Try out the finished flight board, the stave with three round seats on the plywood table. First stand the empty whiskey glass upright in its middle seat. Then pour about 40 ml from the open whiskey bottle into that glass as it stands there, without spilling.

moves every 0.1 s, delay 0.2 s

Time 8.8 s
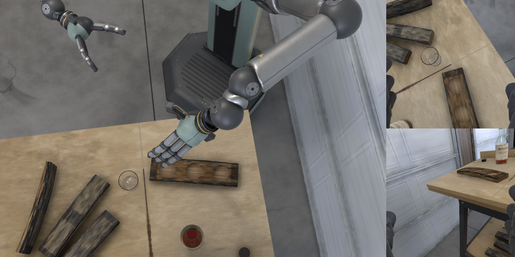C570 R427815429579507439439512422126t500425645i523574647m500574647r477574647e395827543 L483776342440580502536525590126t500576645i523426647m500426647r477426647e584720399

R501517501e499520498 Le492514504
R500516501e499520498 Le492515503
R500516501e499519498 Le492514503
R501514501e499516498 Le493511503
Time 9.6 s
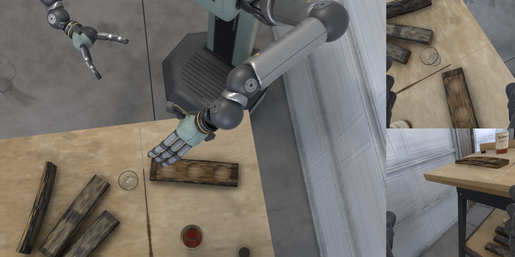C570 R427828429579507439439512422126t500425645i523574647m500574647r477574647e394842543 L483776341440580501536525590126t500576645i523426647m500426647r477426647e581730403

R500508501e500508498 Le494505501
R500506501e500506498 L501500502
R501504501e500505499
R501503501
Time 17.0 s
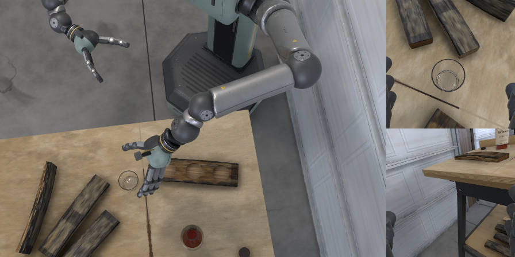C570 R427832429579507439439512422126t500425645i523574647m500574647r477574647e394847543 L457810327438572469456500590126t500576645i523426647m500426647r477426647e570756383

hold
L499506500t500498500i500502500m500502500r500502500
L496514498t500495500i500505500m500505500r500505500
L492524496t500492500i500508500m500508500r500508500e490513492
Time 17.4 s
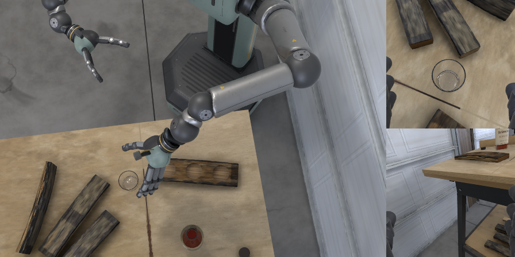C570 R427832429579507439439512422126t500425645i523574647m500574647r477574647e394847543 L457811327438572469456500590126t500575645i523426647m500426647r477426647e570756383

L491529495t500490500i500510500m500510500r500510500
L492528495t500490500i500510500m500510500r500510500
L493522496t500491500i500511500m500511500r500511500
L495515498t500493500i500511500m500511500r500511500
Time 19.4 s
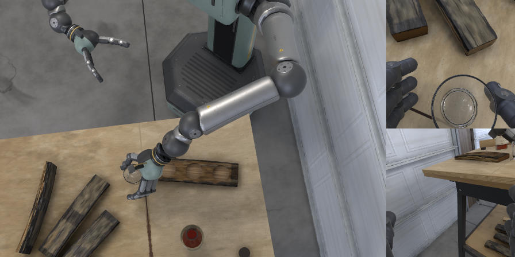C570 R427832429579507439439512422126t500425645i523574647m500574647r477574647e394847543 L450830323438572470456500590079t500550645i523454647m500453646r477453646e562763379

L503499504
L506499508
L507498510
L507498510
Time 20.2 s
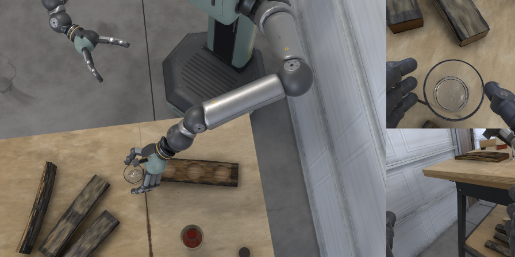C570 R427832429579507439439512422126t500425645i523574647m500574647r477574647e394847543 L454830328438572469456500590078t500549645i523454647m500453646r477453646e567761380

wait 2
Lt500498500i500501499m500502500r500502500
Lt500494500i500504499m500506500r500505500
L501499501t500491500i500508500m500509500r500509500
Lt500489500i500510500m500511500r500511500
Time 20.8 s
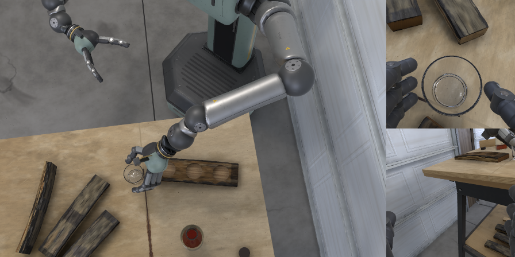C570 R427832429579507439439512422126t500425645i523574647m500574647r477574647e394847543 L454830328438572470456500590075t500548645i523455646m500455646r477454646e567761380

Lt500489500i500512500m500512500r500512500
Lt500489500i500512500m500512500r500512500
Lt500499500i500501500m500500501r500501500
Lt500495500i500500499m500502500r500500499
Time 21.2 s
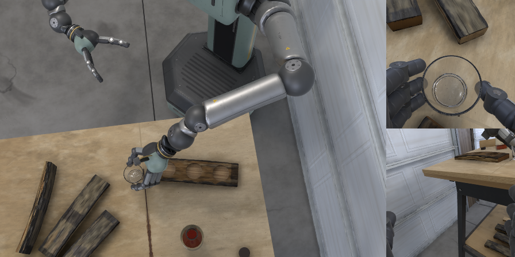C570 R427832429579507439439512422126t500425645i523574647m500574647r477574647e394847543 L454830328438572470456500590054t500537645i523467646m500466647r477467647e567761380

Lt500489498i500502499m500505499r500501499
Lt500485497i500506499m500508498r500505499
L501498501t500487497
L501491501t500486497i500510499m500513498r500506500
L501482501m500514498
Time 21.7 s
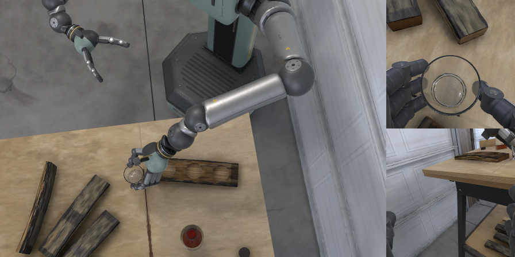C570 R427832429579507439439512422126t500425645i523574647m500574647r477574647e394847543 L454830328438572470456500590052t500534644i523466646m500464647r477470646e567761380

L502471501t500486497
L506463500500498500500e501487506
L517460497500493500500e508486508
L528463495500488500500e515487510
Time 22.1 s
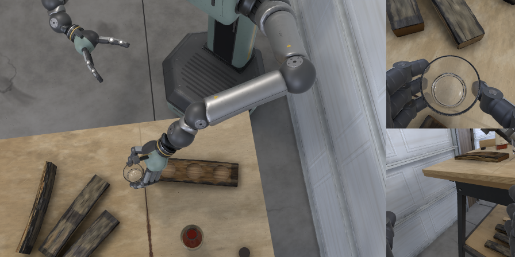C570 R427832429579507439439512422126t500425645i523574647m500574647r477574647e394847543 L454821328438572469456500590052t500534644i523467646m500465647r477471646e568757382

L538474493500484500500e520491509
L542486492500483500500
L540494491500484500500
L534496493500485500500
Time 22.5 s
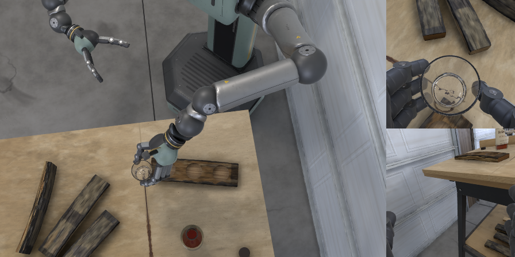C570 R427832429579507439439512422126t500425645i523574647m500574647r477574647e394847543 L467808325445572458440500580052t500534644i523467646m500465647r477471646e578753386

L526496495500488499500
L517496497500492499500
L509498499
hold
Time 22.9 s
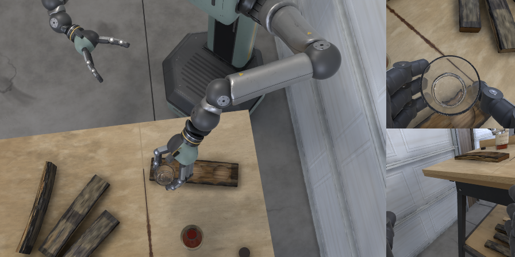C570 R427832429579507439439512422126t500425645i523574647m500574647r477574647e394847543 L481807322454572448425500566052t500534644i523467646m500465647r477471646e583752389

hold
hold
L507500506
L515502511e515508501
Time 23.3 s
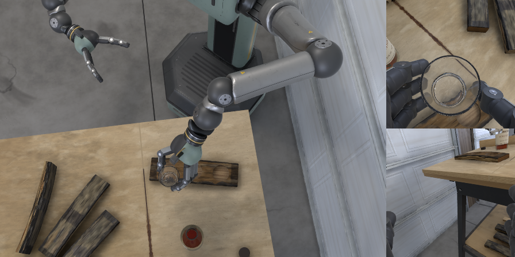C570 R427832429579507439439512422126t500425645i523574647m500574647r477574647e394847543 L482807322455573448424500565052t500534644i523467646m500465647r477471646e583752389

L526504516
L533507520
L533515521499500500500
L529524519
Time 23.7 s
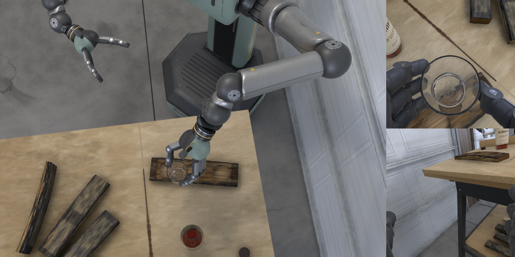C570 R427832429579507439439512422126t500425645i523574647m500574647r477574647e394847543 L493810329455572447424500565052t500534644i523467646m500465647r477471646e594756391

L518528512
L508526505
L502520502
L500513501e498507495
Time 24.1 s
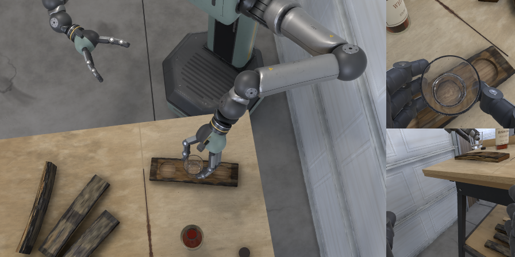C570 R427832429579507439439512422126t500425645i523574647m500574647r477574647e394847543 L500820333455572447424501565052t500534644i523467646m500465647r477471646e603764392

L500510501
L501508501
L501504501
hold
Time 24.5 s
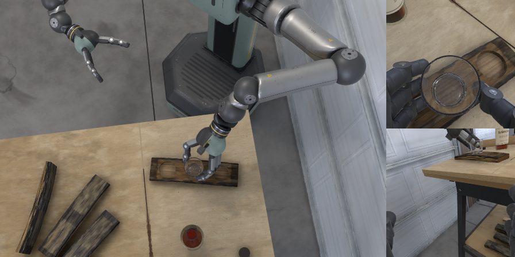C570 R427832429579507439439512422126t500425645i523574647m500574647r477574647e394847543 L500826333455572447424501565051t500534644i523467646m500465647r477471646e603767390

hold
L500501501t500493499i500505499m500507499r500502499
Lt500501500i500501500m500501500r500501500
Li500499500m500499500r500499500
hold
Lt500500499i500499500m500499500r500498500
Lt500501500i500498500m500498500r500498500
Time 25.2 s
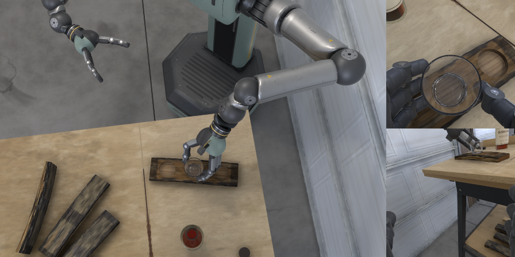C570 R427832429579507439439512422126t500425645i523574647m500574647r477574647e394847543 L500826333455572447424501565055t500536645i523466647m500464647r477470646e603767390

Lt500505500i500495500m500495500r500494500
Lt500509500i500492500m500492500r500488500
Lt500511501i500489500m500490500r500486501
Lt500512500i500488500m500489499r500485500
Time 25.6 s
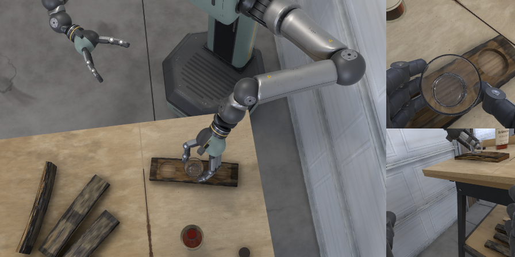C570 R427832429579507439439512422126t500425645i523574647m500574647r477574647e394847543 L500826333455572447424501565062t500540644i523462647m500460647r477465646e603767390

Lt500512500i500488500m500488499r500487500
Lt500512500i500489500m500489500r500488500
Li500492500m500493500r500492500
Lt500505500
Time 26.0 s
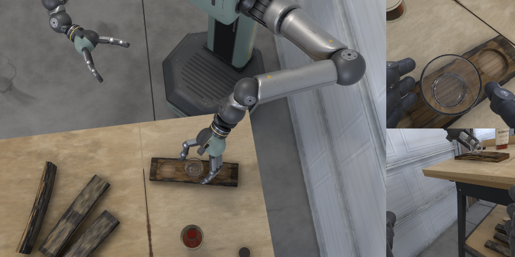C570 R427832429579507439439512422126t500425645i523574647m500574647r477574647e394847543 L500826333455572447424501565088t500552645i523449647m500447646r477449647e603767390

hold
hold
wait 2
L501495502
L503488504
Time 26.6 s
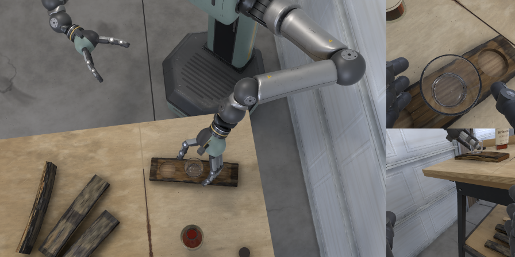C570 R427832429579507439439512422126t500425645i523574647m500574647r477574647e394847543 L500826333455572447424501565096t500557645i523444647m500444647r477445647e603767390

L505479506
L507471508
L508467502498497501500
L508466490495494503500
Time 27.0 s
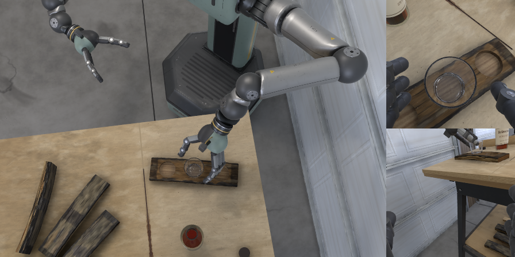C570 R427832429579507439439512422126t500425645i523574647m500574647r477574647e394847543 L502816335455572447424501565096t500557645i523444647m500444647r477445647e605765392

L507474476491491505500e500500500
L504490464489489507500
L502501456488487508500
L501505455487487507500
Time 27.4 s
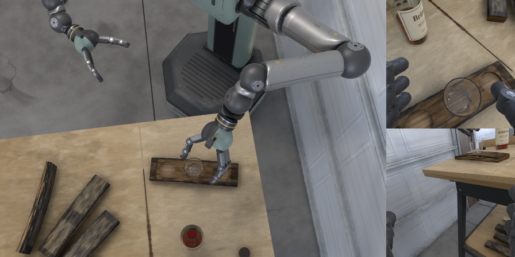C570 R427832429579507439439512422126t500425645i523574647m500574647r477574647e394847543 L504808325458562434417502555096t500557645i523444647m500444647r477445647e605764393

L501505457487488507500
L501504461488489507500
L501503468490491506500
L500502478493493505500e489505492
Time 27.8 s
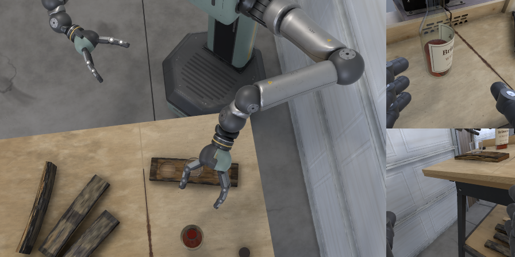C570 R427832429579507439439512422126t500425645i523574647m500574647r477574647e394847543 L505810306466545418408501539096t500557645i523444647m500444647r477445647e600766389

L500501487495496503500
hold
hold
L501499502
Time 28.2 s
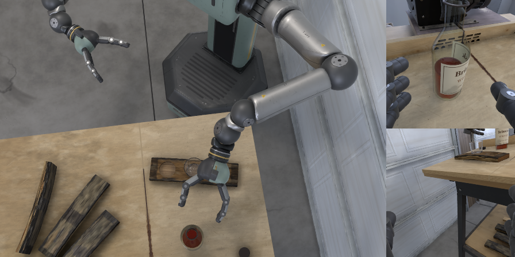C570 R427832429579507439439512422126t500425645i523574647m500574647r477574647e394847543 L505811299470538412405500533096t500557645i523444647m500444647r477445647e598767387

hold
L499502497t500494500i500503500m500504500r500503500
L496506489i500504500m500505500r500505500
L493512480i500505500m500505500
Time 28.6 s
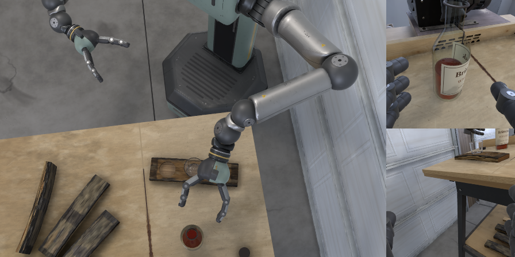C570 R427832429579507439439512422126t500425645i523574647m500574647r477574647e394847543 L504811299470537412406500533095t500556645i523444647m500444646r477445647e598767387

L489516472i500505500m500505500r500504500
L489518470i500501500m500502500r500501500
L490515474t500503500i500501500r500501500
L493511481t500499500i500501500m500501500r500501500
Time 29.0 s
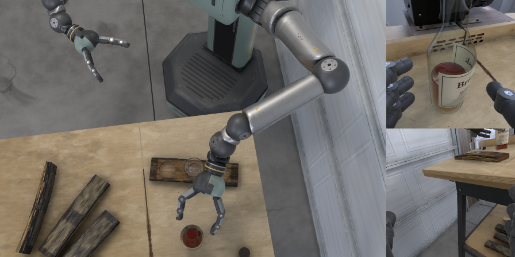C570 R427832429579507439439512422126t500425645i523574647m500574647r477574647e394847543 L500818287470538412405500533084t500552645i523450647m500450646r477450647e589767383

L495507486t500497500i500503500m500503500r500503500e486506493
L497504491t500490500i500506500m500506500r500506500
Lt500499500i500501500m500501500r500501500
Li500499500m500499500r500499500
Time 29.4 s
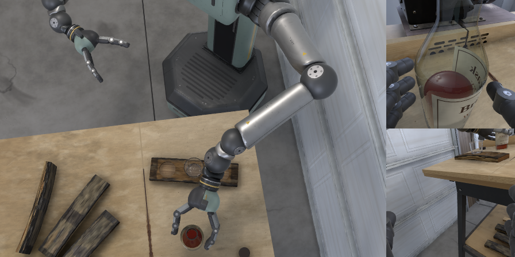C570 R427832429579507439439512422126t500425645i523574647m500574647r477574647e394847543 L498822280470538412406500533080t500550645i523452647m500452646r477452647e583769380

hold
L501499501m500498500
Lt500498500i500504500m500504500r500504500
Lt500494500i500508500m500508500r500508500
Lt500490500i500511500m500512500r500511500
Lt500489500i500512500m500512500r500512500
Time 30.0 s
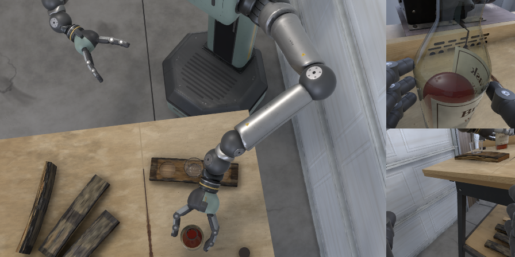C570 R427832429579507439439512422126t500425645i523574647m500574647r477574647e394847543 L498822280470537412406500533077t500549645i523454647m500455646r477454647e583769380

Lt500491500i500512500m500511500r500512500
Lt500493500i500505500m500499500r500499500
Lt500501500i500505500
Lt500489498i500504499m500505499r500505499
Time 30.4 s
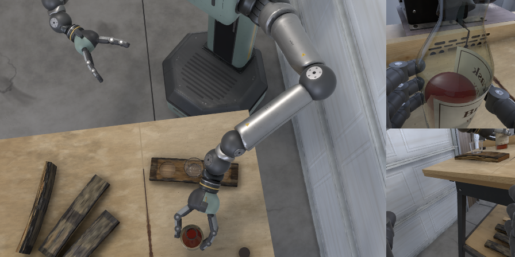C570 R427832429579507439439512422126t500425645i523574647m500574647r477574647e394847543 L498822280470537412406500533060t500541645i523467647m500463647r477463647e583769380

Lt500478495i500511498m500514498r500514498
Lt500468491i500516496m500519497r500519497
L501495502t500470492m500517497
L501489502t500469491i500517496m500518497r500518497
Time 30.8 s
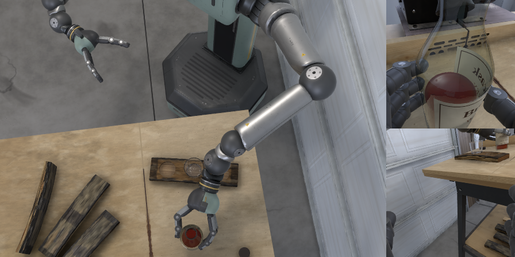C570 R427832429579507439439512422126t500425645i523574647m500574647r477574647e394847543 L498822280470537412406500533058t500539645i523467647m500463646r477463647e583769380

L499479504501499502500
L495468510502499503500i500516497
L489467522503498506500
L483476535506496511500e497492502
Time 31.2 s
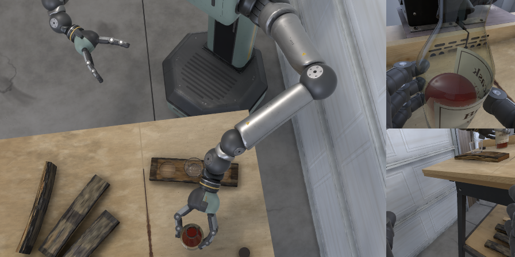C570 R427832429579507439439512422126t500425645i523574647m500574647r477574647e394847543 L498817280470538413405499532057t500539644i523468646m500464646r477464647e584766381

L478487544509495513500e493494500
L476494547510495514500
L475497548510494515500
L475497548510494515500
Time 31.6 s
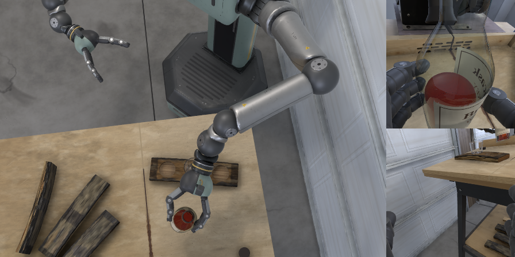C570 R427832429579507439439512422126t500425645i523574647m500574647r477574647e394847543 L490809295468542415405481526057t500539644i523468646m500464646r477464647e582762383

Re497495502 L481497538507496511500
Re493488507 L491498519503498505500
Re491483510
Re491481510
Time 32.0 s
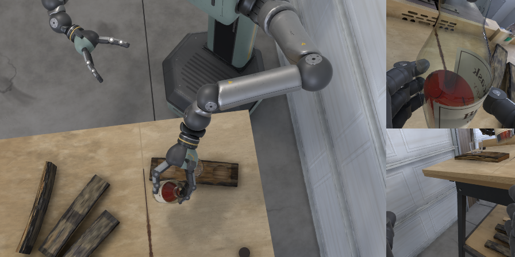C570 R426832429579507439439512422126t500425645i523574647m500574647r477574647e393845544 L480809312466545418409461516057t500539644i523468646m500464646r477463647e577759383

R503498500e492483509 L499498505501500502500
R510498497499503500500e499496505 L490498523505498507500
R519496492498506500500e506509502 L480497540508496512500e482494499
R531494487496508499500e511519499 L475496549510495515500e476491500
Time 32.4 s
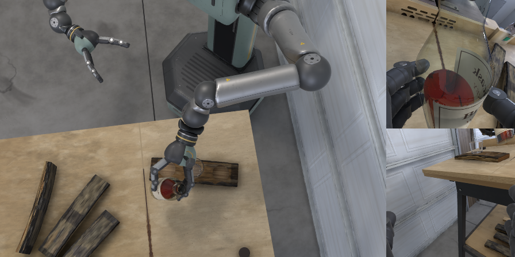C570 R427832428579507439438512422126t500425645i523574647m500574647r477574647e391839549 L480810314466546418410459514057t500538644i523468646m500463646r477463647e576758383

R540493482495511499500 L477498548510494515500e475491502
R546492478495513498500 L479499543510494515500e476491502
R547491478495513498500 L483501536510494514500e480494501
R548491477495513499500 L489503526510495515500
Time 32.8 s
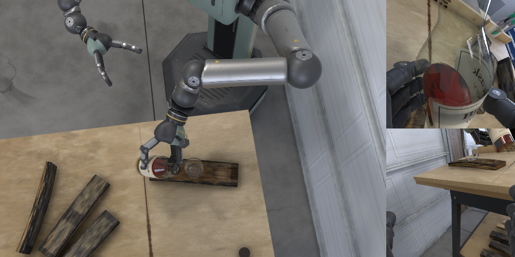C570 R441830421570503428428508431126t500425645i523574647m500574647r477574647e396849547 L469809333462549422420439500057t500538644i523468646m500463646r477463647e567754384

R547491477495513499500 L495506516510495515500
R548491477495514498500 L500507507510495515500
R548491477495514498500 L503508502509495513500
R548491477495513499500 L504507500507496511500
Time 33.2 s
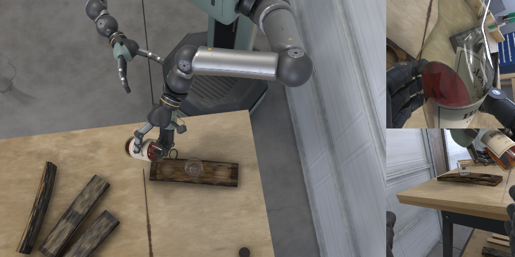C570 R461826411555495416417506445126t500425645i523574647m500574647r477574647e408863536 L464812343457551426436425485057t500538644i523468647m500463646r477463647e566755383

R547491477495513499500 L503505500506497509500
R547492478495514499500 L502503501505497508500
R547492478495514499500e586528476 L502503501505497508500
R545492479495513499500 L502503501505497508500
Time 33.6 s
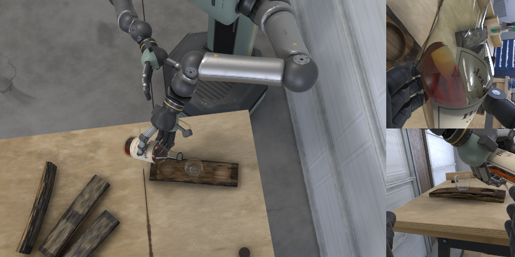C570 R481822400537488408408505462126t500425645i523574647m500574647r477574647e435879522 L465815342453552428450418473057t500538644i523468647m500463647r477463647e570759381

R539493481496511499500 L502503501504498507500
R529495486497509499500 L501503502504498507500e506502500
R519496492497506499500 L501503502504497507500
R508498497498503500500 L501502502504498506500
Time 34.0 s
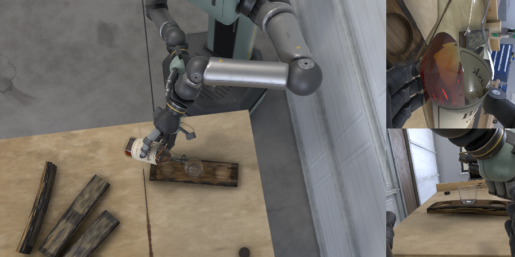C570 R499819391521482404402504478126t500425645i523574647m500574647r477574647e467884515 L466818342450551430461415465057t500538644i523468647m500463647r477463647e573762381

L500502502503499504500
L500500501502499502500
hold
hold
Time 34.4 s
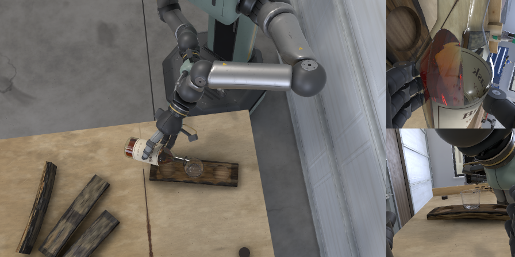C570 R502818389517480403402504482126t500425645i523574647m500574647r477574647e471883514 L466820342449551431469414459057t500538644i523467647m500463647r477463647e574763380

hold
hold
R500499502
R500498503 L500497502
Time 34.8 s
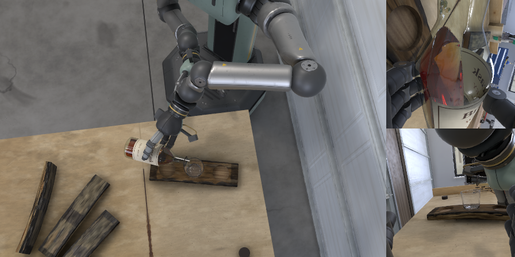C570 R502818389517480403402504482126t500425645i523574647m500574647r477574647e471883514 L466820342449551431469414459057t500538644i523467647m500463647r477463647e574763380

hold
hold
hold
hold
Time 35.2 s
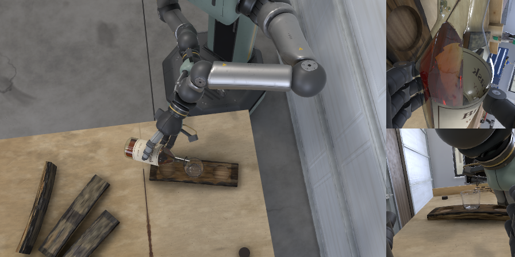C570 R502818389517480403402504482126t500425645i523574647m500574647r477574647e471883515 L466819342449551431469414459057t500538644i523467647m500463647r477463647e574763380

hold
hold
hold
hold
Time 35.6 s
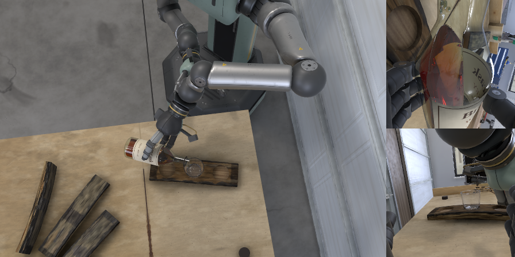C570 R502818389517480403402504482126t500425645i523574647m500574647r477574647e471883515 L466819342449551431469414459057t500538644i523467647m500463647r477463647e574763380

hold
hold
hold
hold
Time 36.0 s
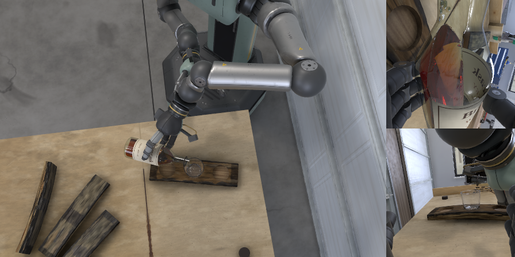C570 R502818389517480403402504482126t500425645i523574647m500574647r477574647e471883515 L466819342449551431469414459057t500538644i523467647m500463647r477463647e574763380

hold
hold
hold
hold
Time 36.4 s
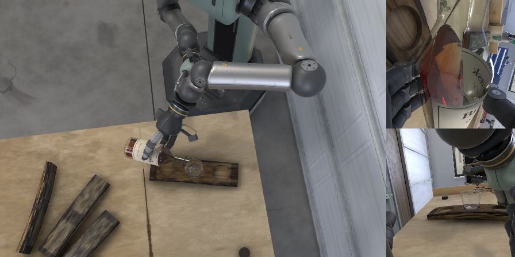C570 R502818389517480403402504482126t500425645i523574647m500574647r477574647e471883515 L466819342449551431469414459057t500538644i523467647m500463647r477463647e574763380

hold
hold
hold
hold
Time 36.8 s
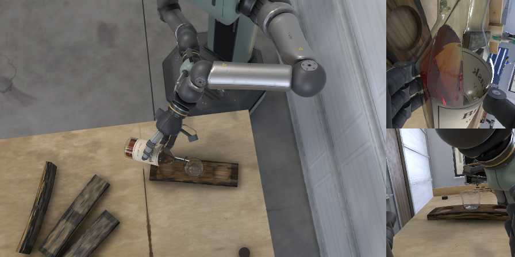C570 R502818389517480403402504482126t500425645i523574647m500574647r477574647e471883515 L466819342449551431469414459057t500538644i523467647m500463647r477463647e574763380

hold
hold
hold
hold
